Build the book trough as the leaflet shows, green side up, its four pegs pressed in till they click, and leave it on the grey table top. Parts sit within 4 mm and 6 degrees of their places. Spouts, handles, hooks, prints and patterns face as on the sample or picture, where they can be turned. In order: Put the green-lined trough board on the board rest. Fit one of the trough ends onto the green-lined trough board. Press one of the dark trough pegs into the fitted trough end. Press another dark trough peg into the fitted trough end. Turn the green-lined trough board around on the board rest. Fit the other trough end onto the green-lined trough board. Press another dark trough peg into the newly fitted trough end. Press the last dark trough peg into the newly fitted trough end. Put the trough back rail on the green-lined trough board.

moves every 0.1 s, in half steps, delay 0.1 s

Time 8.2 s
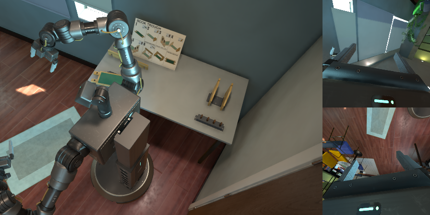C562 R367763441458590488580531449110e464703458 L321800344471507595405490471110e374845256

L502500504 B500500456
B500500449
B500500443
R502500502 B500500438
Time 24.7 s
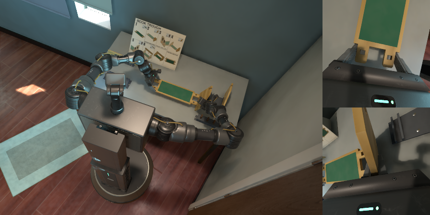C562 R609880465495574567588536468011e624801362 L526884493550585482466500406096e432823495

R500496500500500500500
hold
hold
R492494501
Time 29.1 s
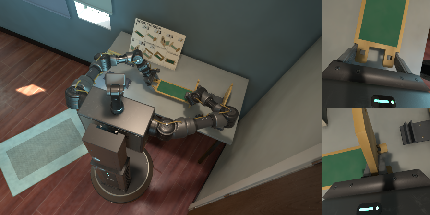C562 R593876471523579556594497466012e622799392 L525884494551584481466500406096e430823496

hold
hold
R496498502500500500500
R496498500
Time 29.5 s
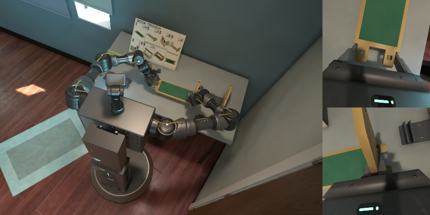C562 R595876470521579557594499466012e622798388 L526884493551584481466500406096e431823495

hold
R498502498 L502498498
R498506500 L502504498
R498514500502500500500 L502512498500500498500
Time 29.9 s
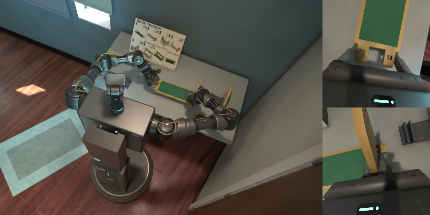C562 R594876470521579557594499466012e622798389 L526884493551584481466500406096e431823495

R498522500 L500520498
R496524498504500500500 L500520498
R498518498 L500514498500500498500
R498510498502500500524 L502506498
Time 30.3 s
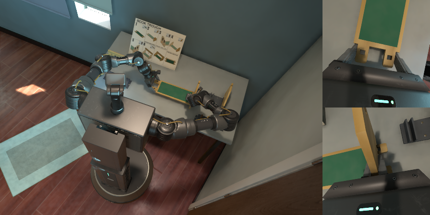C562 R594880470521579557594499466011e622801388 L526888494551584482466500406096e431825495

R498504500 L500502498
hold
hold
hold
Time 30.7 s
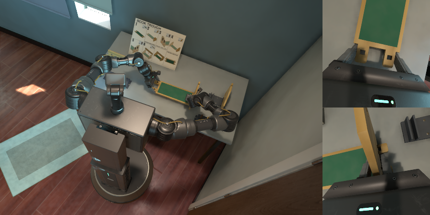C562 R594882470521579558594500466034e622802388 L526889493550584482466501406096e432826494

hold
R498494496
R495484487
R491466477
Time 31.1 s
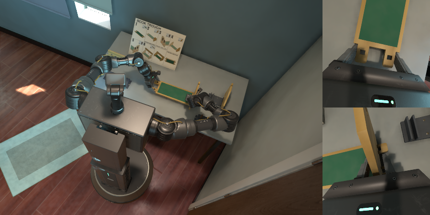C562 R594881470521579558594500466035e622802387 L526889493551584482466501406096e431826494

R484448462
R483438454500496500500
R487442454500492500500
R496458463500484500500
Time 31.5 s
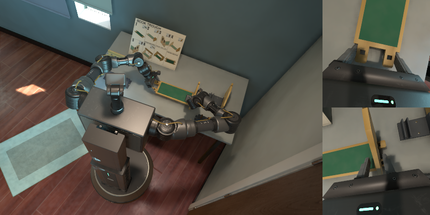C562 R591871462520578559595500468035e623798383 L526889493551584482466501406096e431826494

R503478474498474500500
R510490483498466500500
R513498489498460500500
R515502492500458500500
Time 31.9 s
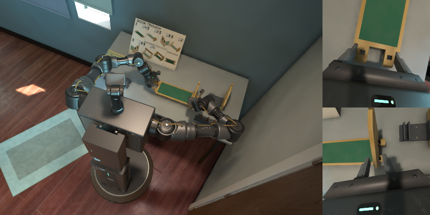C562 R592867457509579561599500486035e625796370 L526889493551584482466501406096e431826494

R517504492500458500500
R517504490500460500500
R515506488500458500500
R516504484500458500500
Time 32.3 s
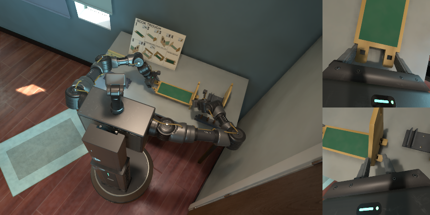C562 R596868456492579560599500514035e624796359 L526889493551584482466501406096e431826494

R518506480498458500500
R519506476498458500500
R519506472498460500500
R520506466500460498500
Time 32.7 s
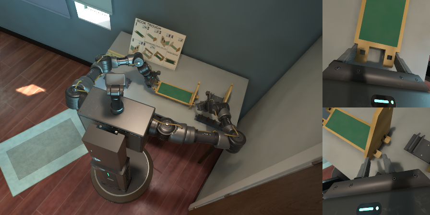C562 R599869451475580555591500542035e624796354 L526889493551584482466501406096e431826494

R520506462500460498500
R521508458498458500500
R523508456498458500500
R523508456498458500500
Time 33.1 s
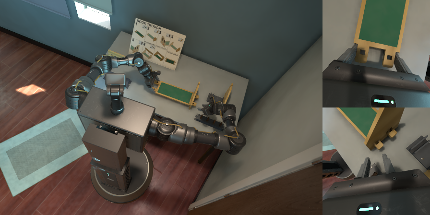C562 R604871444461580545575500566035e624796352 L526889493551584482466501406096e431826494

R523508454498458500500
R523508454498460500500
R523508454498460498500e503492525
R520506462500466498500
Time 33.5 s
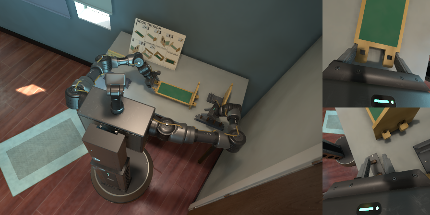C562 R609872435450580532554500584035e624796355 L526889493551584482466501406096e431826494

R515502473500476500500
R508502483498486500500
hold
hold
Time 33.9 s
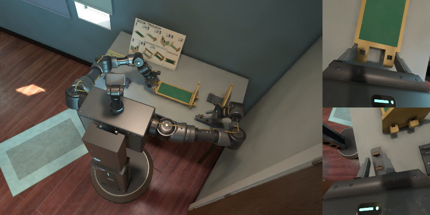C562 R612873430446581523540500592035e624795359 L526889493551584482466501406096e431826494

hold
R496506502
R494512501
R492522503500498500500
R489530505
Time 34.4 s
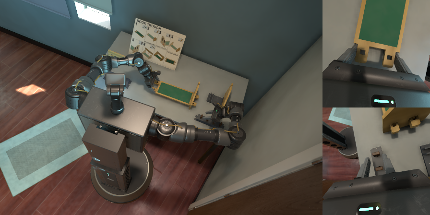C562 R611874430446581523540500592035e625795360 L526889493551584482466501406096e431826494

R485534506500498498500
R485532504500498498500
R488526503
R494516503
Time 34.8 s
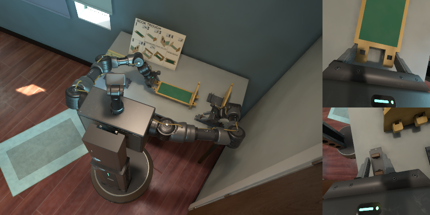C562 R609881431446581522538500592035e625797362 L526889493551584482466501406096e431826494

R496508502
hold
hold
R500498498500500500464
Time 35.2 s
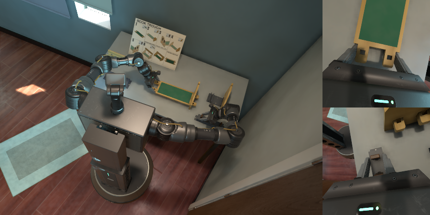C562 R608883431446581522538500592035e625798363 L526889493551584482466501406096e431826494

hold
hold
R500500500
hold
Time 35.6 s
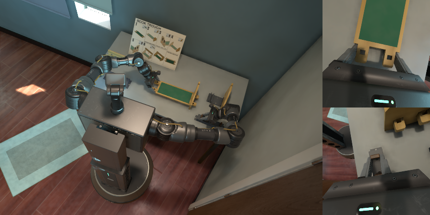C562 R608883431446581522538500592022e625798362 L526889493551584482466501406096e431826494

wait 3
R500492500
R500482500
R499466506
R496456514
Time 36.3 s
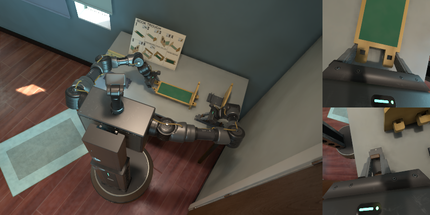C562 R608882431446581522538500592022e625797362 L526889493551584482466501406096e431826494

R494460538502498500500
R491470567
R488482593502496502500e502488587
R486488609e492492604
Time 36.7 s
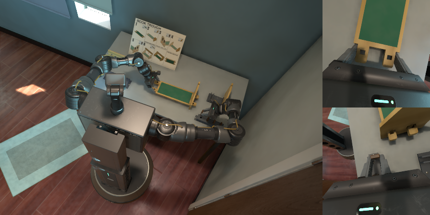C562 R607874438446581522537499593022e625796366 L526889493550584482466501406096e431826494

R487492615502496502500e485496613 L500498500
R486494609
R487496601502498502500 L500496498500500500500
R488500589 L500498498
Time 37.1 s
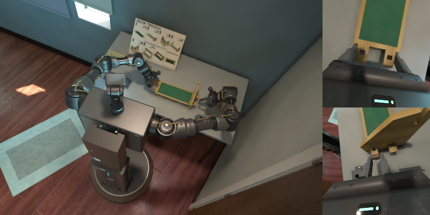C562 R604872460444580521535500594022e623794388 L526889493551584482466501406096e431826494

R491502565
R495502542
R498500518
hold
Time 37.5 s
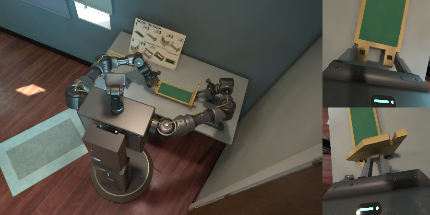C562 R602873474443579521535500594022e618795403 L526889493551584482466501406096e432826494

hold
hold
R500500500500498500500
hold
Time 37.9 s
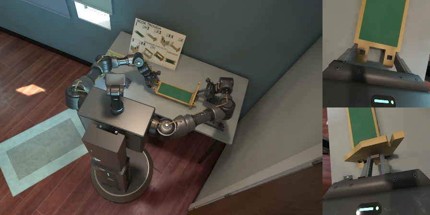C562 R602872475443579521535499594022e618795404 L526889493550584482466501406096e432826494

hold
hold
R496500500
R494504499500500502500
R492510501
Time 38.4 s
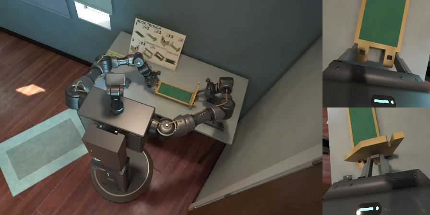C562 R602873475443579521534500594022e617795404 L526889493551584482466501406096e432826494

R492516501
R494522501498502498500
R496526500498502496500
R498530500498500496500
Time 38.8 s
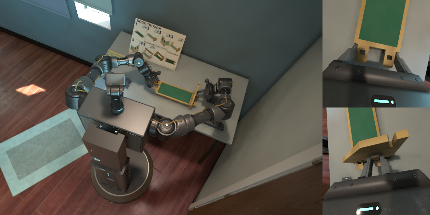C562 R601876475443579521534500594022e617797405 L526889493551584482466501406096e432826494

R500530500
R500536498498500498500
R500532500
R498534498
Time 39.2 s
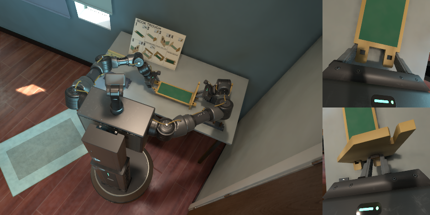C562 R601880475444580521534500594022e616799406 L526889493550585482466500406096e432826494

R500534498
R500516498
R500502498
hold
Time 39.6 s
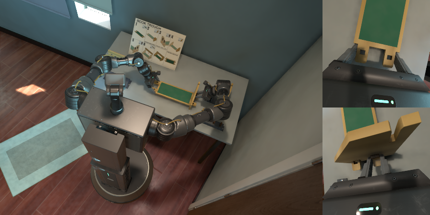C562 R601882475444580521534500594022e616801406 L526889493550585482466500406096e432826494

R500500498
hold
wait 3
R500500500500500500514
hold
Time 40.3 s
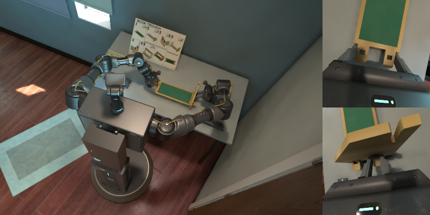C562 R601882475444581520534500594022e617800406 L526889493550585482466500406096e432826494

hold
hold
R502496498
R509486493
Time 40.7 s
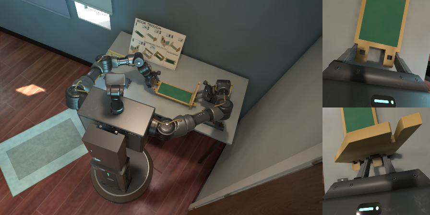C562 R601882475444581520535500594036e616800406 L526889493550585482466500406096e432826494

R518476480
R528468461
R535468437
R538474416500502500500
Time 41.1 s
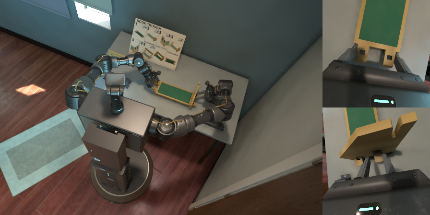C562 R604878472445581520535500594036e618798402 L526889493550585482466500406096e432826494

R535484403
R536490395498502500500
R536494395500502500500e518486409 L500498500
R538496396
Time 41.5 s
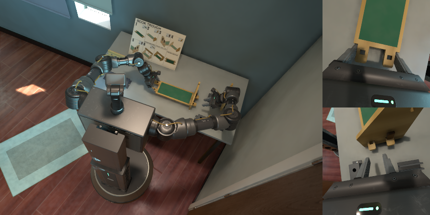C562 R612874454445581521536500593036e623795385 L526889493550585482466500406096e432826494

R538496398500502500500
R539498400498502500500
R534498415
R525498442
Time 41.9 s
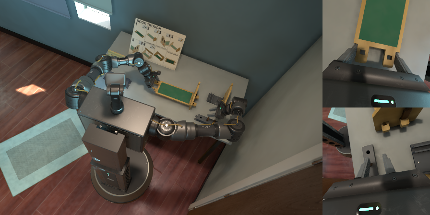C562 R620873433446581522537500593036e625793368 L526889493550585482466500406096e432826494

R514500467
hold
hold
hold
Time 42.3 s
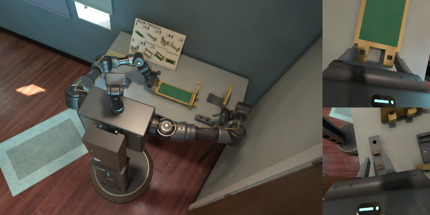C562 R624873425446581522538500593036e625793363 L526889493550585482466500406096e432825494

R498504500
R494510501
R490520503
R487528507500502498500
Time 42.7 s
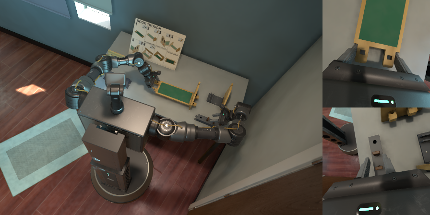C562 R623874425446581522538500593036e625794363 L526889493550585482466500406096e432825494

R485534506
R485532506
R487524505
R492516503
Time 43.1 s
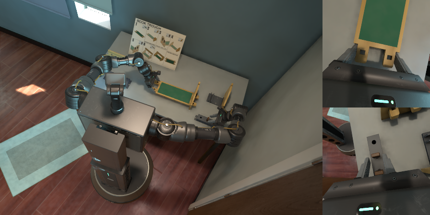C562 R620880426446581522538500592036e625796363 L526889493550585482466500406096e432826494

hold
hold
hold
R500500500500500500464
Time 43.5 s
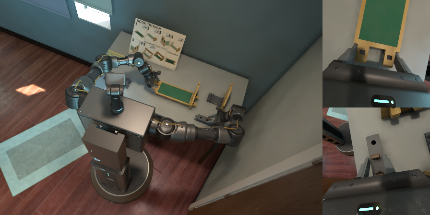C562 R619883427446581522538500592036e625796364 L526889493550585482466500406096e432826494

hold
hold
hold
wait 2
R500492500
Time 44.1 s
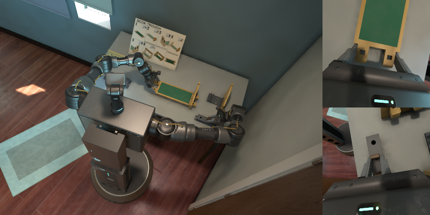C562 R619883427446581522538500592022e625796364 L526889493550585482466500406096e432825494

R500482500
R498468502
R493458505
R481460522500498500500
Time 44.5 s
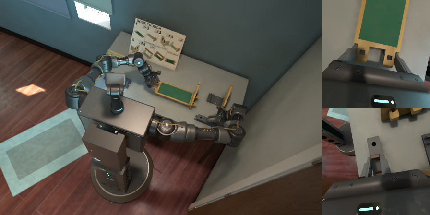C562 R619878427447582522538500592022e625795363 L526889493550585482466500406096e432826494

R469468543
R452480567502496502500
R443488580
R438492586502498504500e500494558
